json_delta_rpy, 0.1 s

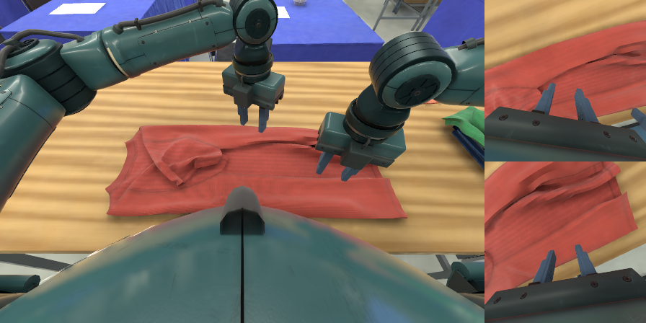R 315 -181 891, 4 0 -100, -33 -94 -1, 38. L 439 -25 904, 1 -5 -100, -54 -84 4, 38. Base. Head 0 54. Camera 102 0 1215, 59 0 -81, 0 -100 0

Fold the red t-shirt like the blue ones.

{"right": {"position": {"x": -3.1, "y": 4.8, "z": -1.8}, "rotation": {"roll": 0.1, "pitch": 0.5, "yaw": 2.2}}, "left": {"position": {"x": 3.1, "y": -9.7, "z": -2.1}, "rotation": {"roll": -0.2, "pitch": 0.3, "yaw": 3.6}}}
